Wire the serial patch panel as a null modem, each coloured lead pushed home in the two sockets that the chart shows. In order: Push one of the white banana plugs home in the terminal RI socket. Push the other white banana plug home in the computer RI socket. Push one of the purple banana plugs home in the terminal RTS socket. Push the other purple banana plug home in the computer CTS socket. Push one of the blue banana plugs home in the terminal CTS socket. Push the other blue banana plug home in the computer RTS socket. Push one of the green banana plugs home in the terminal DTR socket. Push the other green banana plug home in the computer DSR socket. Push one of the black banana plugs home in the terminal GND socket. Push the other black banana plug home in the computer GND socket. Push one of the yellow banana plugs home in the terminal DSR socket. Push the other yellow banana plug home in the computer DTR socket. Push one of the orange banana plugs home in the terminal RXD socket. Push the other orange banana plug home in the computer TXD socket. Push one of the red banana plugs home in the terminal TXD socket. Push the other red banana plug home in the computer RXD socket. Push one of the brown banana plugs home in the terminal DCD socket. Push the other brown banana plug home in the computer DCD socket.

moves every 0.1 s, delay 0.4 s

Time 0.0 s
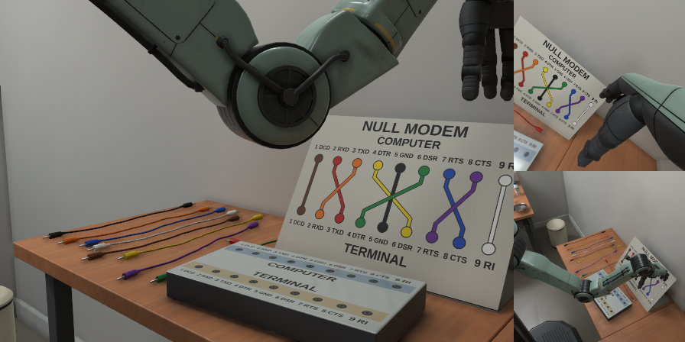C510 R578501425500600500561500579115t519487648i527625649m505626650r484626645e504503381

hold
B496500500
B487500500
B475500500
B464500501
B455500501
B449500501
B447500501
B448500501
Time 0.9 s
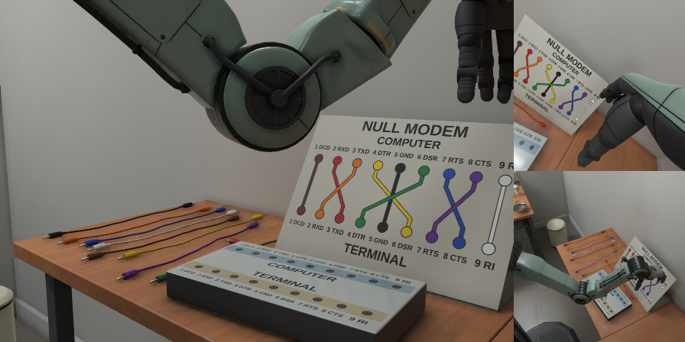C510 R574501420500600499561501579115t519487648i527625649m505626650r484626645e501503376

B452500501
B459500501
B468500500
B480500500
B492500500
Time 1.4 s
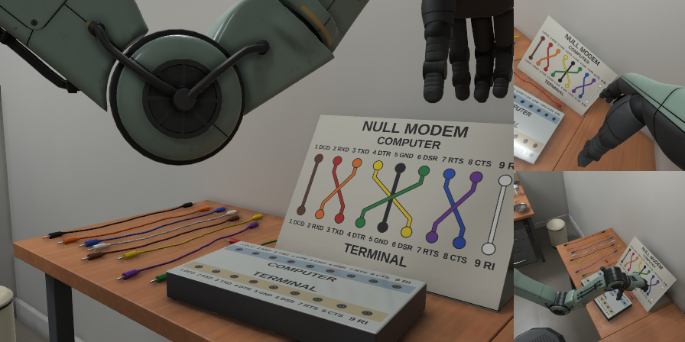C510 R556500397500600500561500579115t519487648i527625649m505626650r484626645e484503355

B499500504
B501500511
B501500520
R498499500 B500500528
B499500535
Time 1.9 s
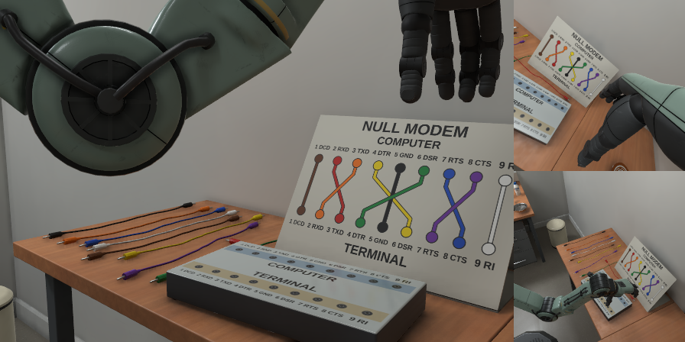C510 R548500387500600500561500580115t519487648i527625649m505626650r484626645e474503343

R499500501 B500500541
B500500547
B500500552
R499499501 B500500557
B500500560
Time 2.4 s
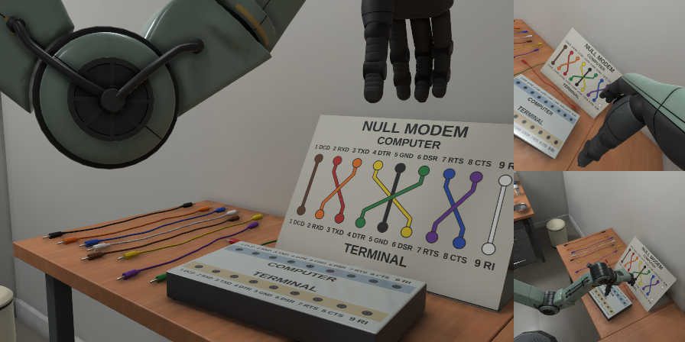C510 R539501403500600500552500585115t519487648i527625649m505626650r484626645e471503350

B500500563
B500500565
B500500565
B500500565
B500500563
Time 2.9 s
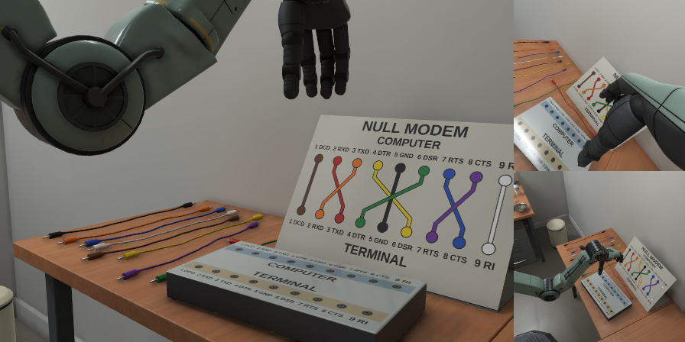C510 R515500434500600500533500594115t519487648i527625649m505626650r484626645e460503366

B500500561
B500500558
B500500554
B500500549
B500500543
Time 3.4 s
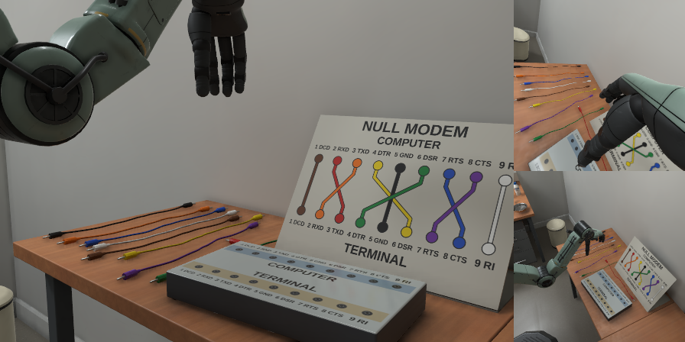C510 R479500461500600500508500600115t519487648i527625649m505626650r484626645e443503382

R501500499 B500500536
B500500529
B500500522
B500500514
R501500500 B500500506
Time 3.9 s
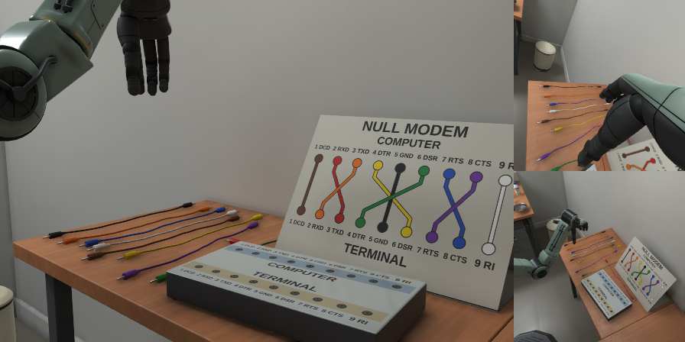C510 R447500475500600500489500599115t519487648i527625649m505626650r484626645e426503391

B505500501
B516500500
B529500499
B540500499
B548500499
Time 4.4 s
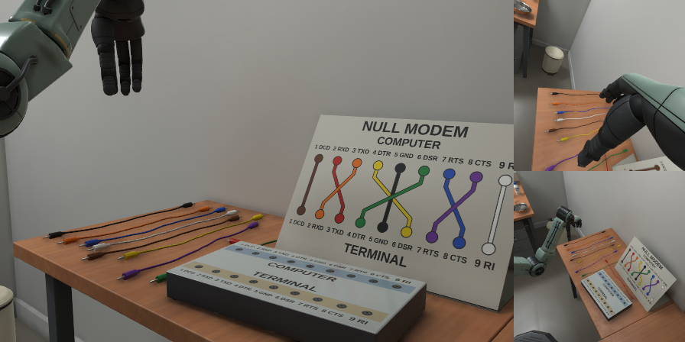C510 R438500478500600500483500599115t519487648i527625649m505626650r484626645e420503393

B552500499
B552500499
B548500500
B541500500
B531500500
